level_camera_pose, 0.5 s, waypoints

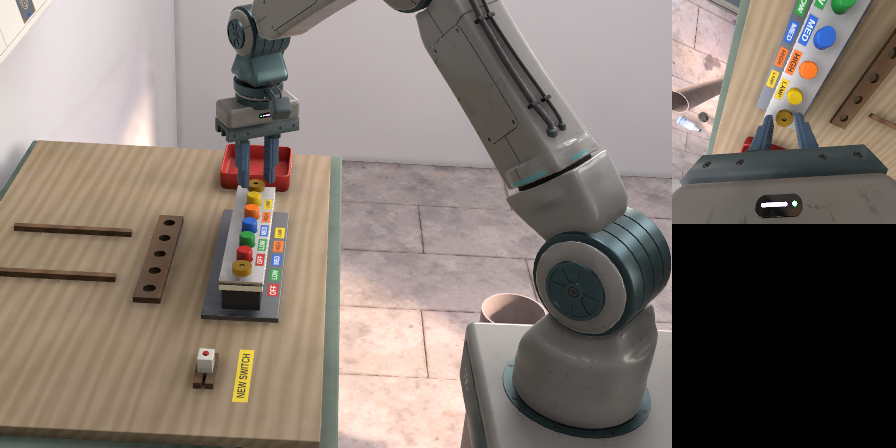R -78 694 1342, 0 100 0, -88 0 -48, 30. Base. Camera 1661, 3 50 87, 100 -5 0
R480673585500600500412500452030 B500500500

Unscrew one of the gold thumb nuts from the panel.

R480675585500600500421500561030
